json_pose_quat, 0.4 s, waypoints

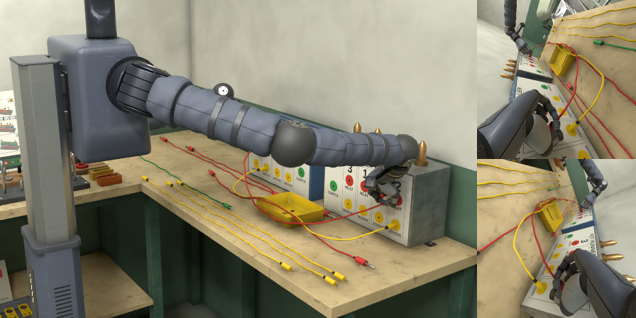R 650 -349 962, 44 3 -90, -8 100 0, 0, tips 18 39 106, 19 52 108, 7 44 65, -10 43 58, -21 41 53. L 613 226 962, 44 0 -90, 1 100 0, 0, tips 17 -39 106, 19 -51 108, 7 -45 63, -10 -43 56, -22 -42 51. Base. Camera -403 -1475 1542, 46 84 -29, 87 -49 0
{"right": {"position": [0.650, -0.349, 0.962], "rotation": [0.228, -0.039, 0.973, 0.007], "gripper": 0.000, "thumb": [0.018, 0.039, 0.106], "index": [0.019, 0.052, 0.108], "middle": [0.007, 0.044, 0.065], "ring": [-0.010, 0.043, 0.058], "little": [-0.021, 0.041, 0.053]}, "left": {"position": [0.613, 0.226, 0.962], "rotation": [0.226, 0.003, 0.974, 0.002], "gripper": 0.000, "thumb": [0.017, -0.039, 0.106], "index": [0.019, -0.051, 0.108], "middle": [0.007, -0.045, 0.063], "ring": [-0.010, -0.043, 0.056], "little": [-0.022, -0.042, 0.051]}, "base": [0.000, 0.000, 0.000]}

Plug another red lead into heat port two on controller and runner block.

{"right": {"position": [0.653, -0.350, 0.963], "rotation": [0.229, -0.038, 0.973, 0.008], "gripper": 0.003, "thumb": [0.018, 0.032, 0.106], "index": [0.018, 0.062, 0.107], "middle": [0.007, 0.044, 0.069], "ring": [-0.010, 0.042, 0.063], "little": [-0.020, 0.038, 0.058]}, "left": {"position": [0.616, 0.227, 0.962], "gripper": 0.003, "thumb": [0.018, -0.032, 0.106], "index": [0.018, -0.062, 0.108], "middle": [0.006, -0.044, 0.070], "ring": [-0.010, -0.041, 0.062], "little": [-0.021, -0.040, 0.056]}}
